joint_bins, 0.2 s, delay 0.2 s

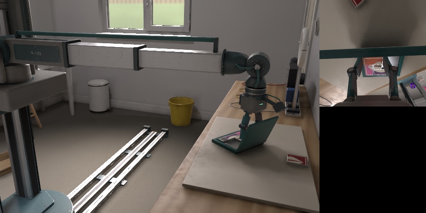R joints -1 90 256 259 0 -90 36, 1025 25 47, 0 0 -100, -56 -83 0, 52. Torso joints 582. Base. Camera 1078 -902 440, -35 88 -32, 93 37 0

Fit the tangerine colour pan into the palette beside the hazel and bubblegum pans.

128 127 128 128 128 129 127 124 128 128 128 128
